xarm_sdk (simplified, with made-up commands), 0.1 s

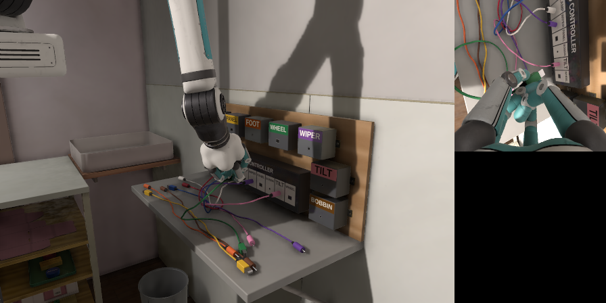R 507 -170 161, 51 42 -75, 61 -80 -3, 14, tips 0 -15 150, -20 6 98, 11 14 146, -5 11 145, 9 3 129. Base. Camera 85 -833 415, 51 83 -24, 85 -53 -2
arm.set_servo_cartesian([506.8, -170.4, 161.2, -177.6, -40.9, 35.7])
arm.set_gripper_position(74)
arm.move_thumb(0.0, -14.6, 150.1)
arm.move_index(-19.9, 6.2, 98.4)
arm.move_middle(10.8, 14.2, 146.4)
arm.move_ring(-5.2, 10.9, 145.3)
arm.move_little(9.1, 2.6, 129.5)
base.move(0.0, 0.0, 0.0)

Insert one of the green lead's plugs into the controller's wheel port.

arm.set_servo_cartesian([553.4, -187.7, 144.0, -176.7, -40.5, 27.1])
arm.set_gripper_position(0)
arm.move_thumb(0.0, -7.1, 146.7)
arm.move_index(-19.9, 6.1, 98.7)
arm.move_middle(10.1, 12.0, 145.3)
arm.move_ring(-3.2, 3.5, 141.2)
arm.move_little(9.2, 2.9, 129.1)
base.move(0.1, 0.0, 0.0)
